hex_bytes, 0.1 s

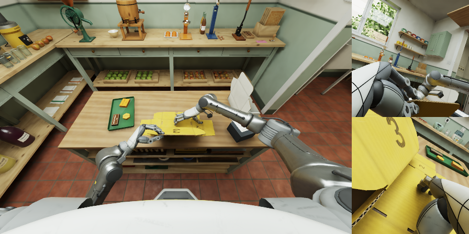R 87 680 458, 0 99 -12, -100 1 1, 104, tips 6 -40 114, 25 143 112, 11 139 112, -11 143 108. L -71 487 276, 90 41 16, -2 41 -91, 0, tips 17 -42 134, 28 -55 135, 7 -56 135, -11 -56 131. Base. Head 0 52. Camera 1476, 0 79 62, 100 0 0

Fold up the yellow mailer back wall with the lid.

7FB8018028008008000008008008008008008007FB80F8058008008007FC70C7FF7827FD704FFF800800800800800800800800800800800800800800800800800
